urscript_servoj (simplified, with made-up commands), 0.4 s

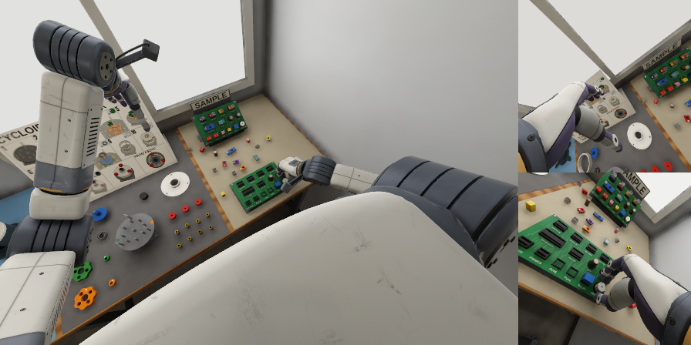R joints -29 50 -8 126 13 -52 41, 358 -314 37, 0 0 -100, 100 0 0, 24, tips 15 27 124, 24 66 125, 6 66 125, -10 42 58, -22 41 53. L joints 58 4 -39 95 17 -108 42, 610 19 335, 0 0 -100, -100 0 0, 96, tips 15 12 123, 21 -106 124, 4 -106 125, -13 -107 122, -28 -104 102. Torso joints 793. Base. Camera 107 -36 689, 44 -27 -86, -53 -85 0
right: servoj([-0.5106, 0.8746, -0.1375, 2.1986, 0.2292, -0.9053, 0.7221])
right: rq_move(190)
right: set_thumb([0.015, 0.027, 0.124])
right: set_index([0.024, 0.066, 0.125])
right: set_middle([0.006, 0.066, 0.125])
right: set_ring([-0.010, 0.042, 0.058])
right: set_little([-0.022, 0.041, 0.053])
left: servoj([1.0052, 0.0689, -0.6829, 1.6526, 0.2899, -1.8838, 0.7280])
left: rq_move(0)
left: set_thumb([0.015, 0.012, 0.123])
left: set_index([0.021, -0.106, 0.124])
left: set_middle([0.004, -0.106, 0.125])
left: set_ring([-0.013, -0.107, 0.122])
left: set_little([-0.028, -0.104, 0.102])
set_torso([0.793])
set_base([0.000, 0.000, 0.0000])

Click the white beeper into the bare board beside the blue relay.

right: servoj([-0.5160, 0.8881, -0.1228, 2.2222, 0.2430, -0.9233, 0.7268])
right: rq_move(188)
right: set_thumb([0.015, 0.026, 0.124])
right: set_index([0.024, 0.067, 0.125])
right: set_middle([0.006, 0.066, 0.126])
right: set_ring([-0.010, 0.041, 0.065])
right: set_little([-0.021, 0.039, 0.058])
